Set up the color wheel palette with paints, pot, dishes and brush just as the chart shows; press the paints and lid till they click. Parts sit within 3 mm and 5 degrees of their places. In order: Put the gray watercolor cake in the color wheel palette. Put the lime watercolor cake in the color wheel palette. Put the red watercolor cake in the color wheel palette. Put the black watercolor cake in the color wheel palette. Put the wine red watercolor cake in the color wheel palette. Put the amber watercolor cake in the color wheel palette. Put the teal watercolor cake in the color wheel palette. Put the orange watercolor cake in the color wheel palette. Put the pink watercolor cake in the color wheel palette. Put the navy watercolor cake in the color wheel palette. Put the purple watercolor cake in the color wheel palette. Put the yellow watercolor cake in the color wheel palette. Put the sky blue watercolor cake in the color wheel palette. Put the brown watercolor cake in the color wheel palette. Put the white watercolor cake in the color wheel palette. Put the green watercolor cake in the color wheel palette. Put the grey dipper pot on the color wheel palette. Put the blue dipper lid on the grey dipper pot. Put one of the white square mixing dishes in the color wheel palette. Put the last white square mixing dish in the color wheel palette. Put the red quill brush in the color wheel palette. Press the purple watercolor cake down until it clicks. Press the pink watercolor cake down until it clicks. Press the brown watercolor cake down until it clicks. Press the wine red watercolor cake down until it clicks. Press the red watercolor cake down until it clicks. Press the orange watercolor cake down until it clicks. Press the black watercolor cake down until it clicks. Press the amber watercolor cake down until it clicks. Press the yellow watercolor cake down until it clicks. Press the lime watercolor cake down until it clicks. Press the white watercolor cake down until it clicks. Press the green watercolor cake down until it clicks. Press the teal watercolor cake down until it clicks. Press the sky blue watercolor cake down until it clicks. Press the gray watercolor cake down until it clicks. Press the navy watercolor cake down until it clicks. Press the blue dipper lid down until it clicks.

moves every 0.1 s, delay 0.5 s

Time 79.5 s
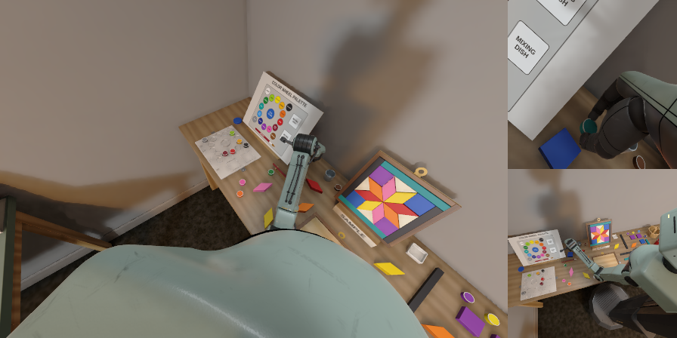C556 R563677380501600501572499569011t519535648i521579650m508553582r487548573e522660285

R443500528499484501500
R446500533500484501500m500501499r500502499
R449500538500485501500
R449500541500485501500
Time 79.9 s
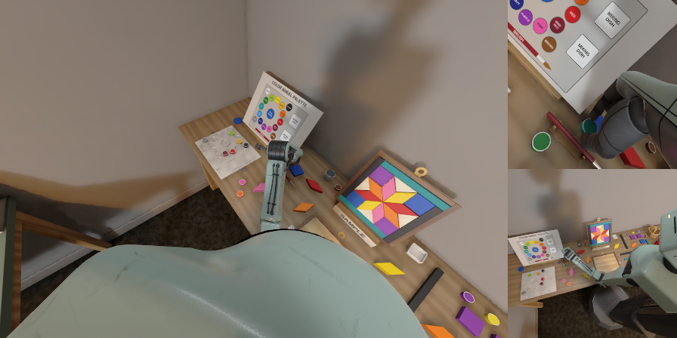C556 R537676376501600500564499577011t519535648i521579650m508553578r486550570e513664276

R450499542501486501500
R452499542501487501500
R452500543501487501500
R452500543501488501500
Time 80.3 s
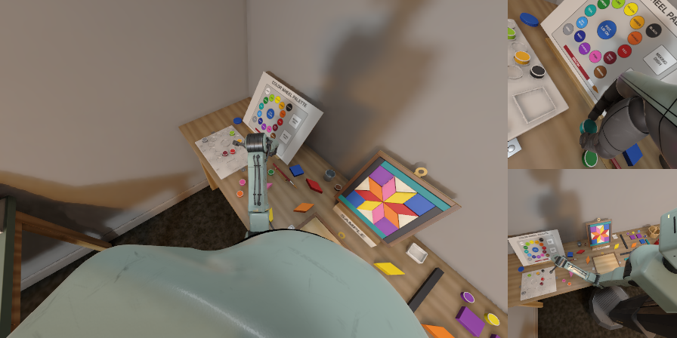C556 R510677391501600499542500591012t519535648i520579650m508554576r486552567e506660286

R452499542502489501500
R453499540502490501500
R457500536501491501500
R462500531501491501500
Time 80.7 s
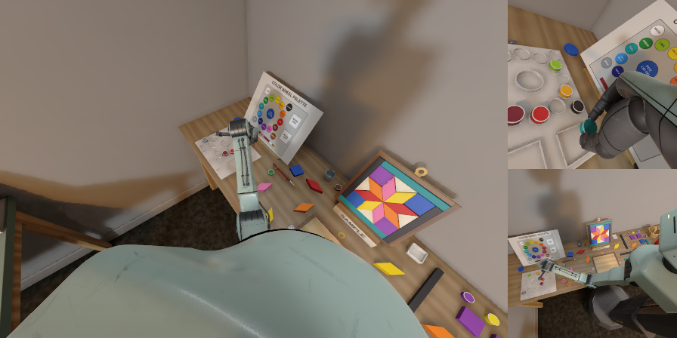C556 R489677409501600499523501597012t519535648i520579650m508554576r486552567e499651301

R467501528502492501500
R472504523502493501500
R478507520502494501500
R480509518501495501500
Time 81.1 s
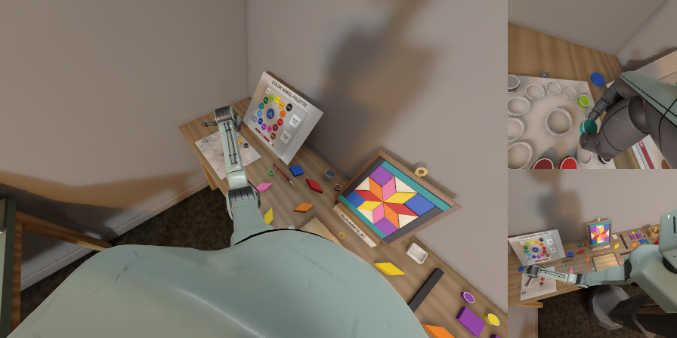C556 R469677427501600498507501600012t519535648i520579650m508554576r486552567e491638315

R484513514501496500500
R489517510501497500500
R495516505501498501500
R498510502
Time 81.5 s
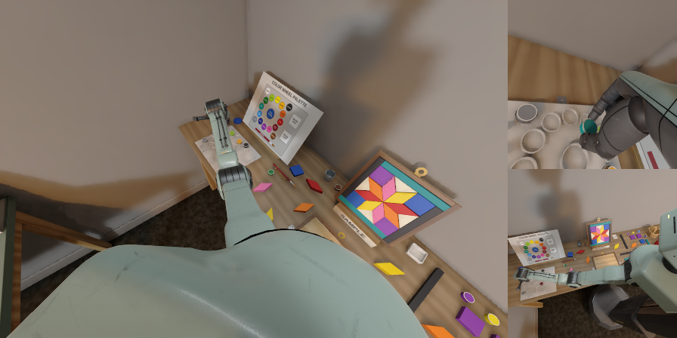C556 R457679438500600499496501600012t519535648i520579650m508554576r486552567e485624325

hold
R500501500
hold
hold
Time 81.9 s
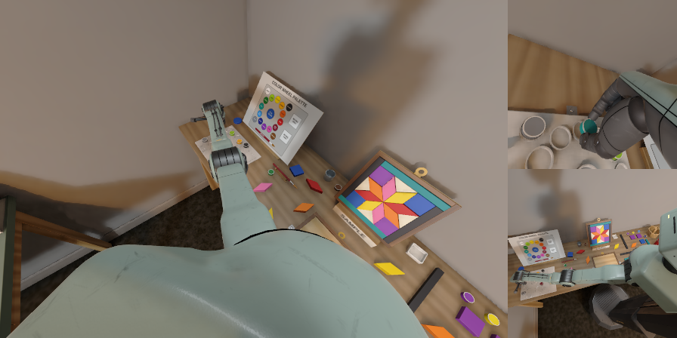C556 R452684442501600499492501600012t519535648i520579650m508554576r486552567e483614331

R501503500t502513497i502487497
R501505499t501506499i501494499
R500503499t500499500i500501500
hold
